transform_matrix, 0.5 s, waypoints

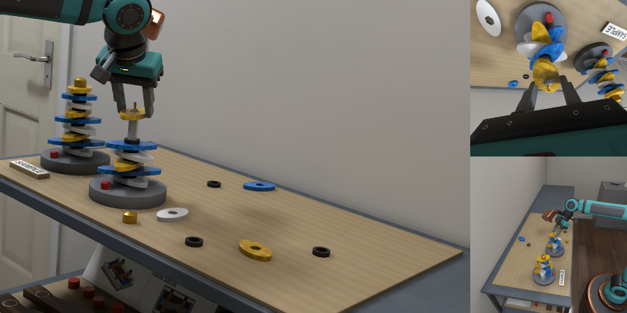R 610 83 187, 35 36 -86, -71 70 0, 45. Base. Camera 61 -1079 417, 55 80 -23, 84 -54 11
matrix: -0.608 -0.713 0.350 0.610 -0.615 0.702 0.359 0.083 -0.502 0.003 -0.865 0.187; gripper: 0.045
base: 0.000 0.000 0.000

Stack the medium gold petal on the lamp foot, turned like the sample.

matrix: -0.608 -0.712 0.350 0.610 -0.615 0.702 0.359 0.083 -0.502 0.003 -0.865 0.144; gripper: 0.058
